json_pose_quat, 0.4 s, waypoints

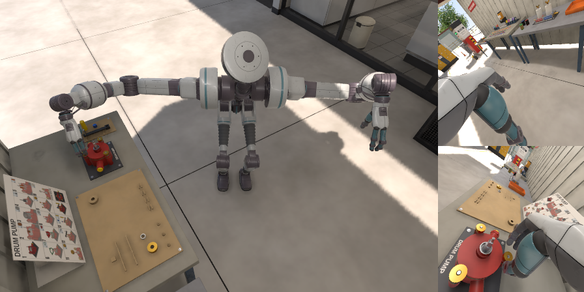R 438 -848 123, 4 1 -100, 95 32 5, 39, tips 21 27 153, 33 87 155, 9 86 155. L 508 569 259, 0 0 -100, -100 0 0, 119, tips 21 14 152, 30 -130 154, 6 -130 154. Base. Camera 1401 -153 1230, -66 1 -75, 2 100 0
{"right": {"position": [0.438, -0.848, 0.123], "rotation": [0.016, 0.584, 0.811, 0.016], "gripper": 0.039, "thumb": [0.021, 0.027, 0.153], "index": [0.033, 0.087, 0.155], "middle": [0.009, 0.086, 0.155]}, "left": {"position": [0.508, 0.569, 0.259], "rotation": [0.000, -0.707, 0.707, 0.000], "gripper": 0.119, "thumb": [0.021, 0.014, 0.152], "index": [0.030, -0.130, 0.154], "middle": [0.006, -0.130, 0.154]}, "base": [0.000, 0.000, 0.000]}

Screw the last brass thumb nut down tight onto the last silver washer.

{"right": {"position": [0.440, -0.851, 0.123], "rotation": [0.015, 0.543, 0.839, 0.018], "gripper": 0.037, "thumb": [0.021, 0.029, 0.153], "index": [0.033, 0.084, 0.154], "middle": [0.009, 0.084, 0.154]}, "left": {"position": [0.508, 0.568, 0.259]}}
